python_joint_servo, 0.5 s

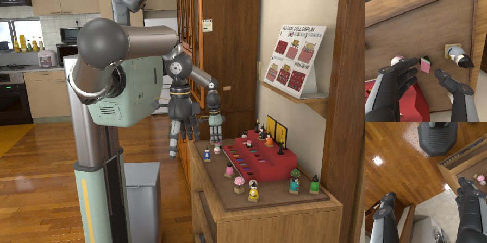R joints 121 48 -95 144 -84 27 97, 336 -185 370, 0 0 -100, 0 100 0, 126, tips 0 -75 145, 23 74 147, 0 74 147, -23 74 147. L joints 86 111 -122 98 -49 -3 -6, 219 648 71, 10 2 -99, -15 99 0, 34, tips 0 27 145, 23 -25 147, 0 -25 147, -23 -25 146. Torso joints 781. Base. Camera 674 -1021 727, -35 88 -30, 93 36 -4
right.servo_j([2.112, 0.837, -1.655, 2.516, -1.460, 0.470, 1.690])
right.gripper.move(0.126)
right.move_thumb(0.000, -0.075, 0.145)
right.move_index(0.023, 0.074, 0.147)
right.move_middle(0.000, 0.074, 0.147)
right.move_ring(-0.023, 0.074, 0.147)
left.servo_j([1.507, 1.937, -2.134, 1.717, -0.848, -0.056, -0.106])
left.gripper.move(0.034)
left.move_thumb(0.000, 0.027, 0.145)
left.move_index(0.023, -0.025, 0.147)
left.move_middle(0.000, -0.025, 0.147)
left.move_ring(-0.023, -0.025, 0.146)
torso.move(0.781)
base.move(0.000, 0.000, 0.000)

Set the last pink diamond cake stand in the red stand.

right.servo_j([2.111, 0.835, -1.656, 2.514, -1.460, 0.469, 1.690])
left.servo_j([1.508, 1.915, -2.171, 1.698, -0.809, -0.048, -0.097])
left.gripper.move(0.033)
left.move_thumb(0.000, 0.026, 0.145)
left.move_middle(0.000, -0.024, 0.147)
left.move_ring(-0.023, -0.026, 0.146)
